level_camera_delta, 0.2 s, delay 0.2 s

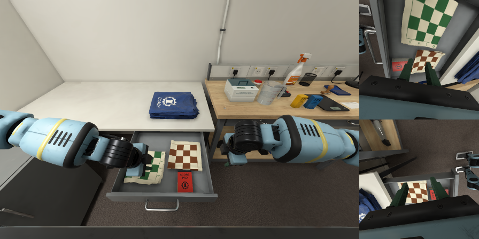R 202 471 280, 2 97 24, 2 24 -97, 57. L -130 490 261, 23 91 34, 1 -35 94, 32. Base. Head 0 42. Camera 1416, 0 67 74, 100 0 0

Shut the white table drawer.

R518482498500500501503 L486485493503499502500 B500500500 E499500
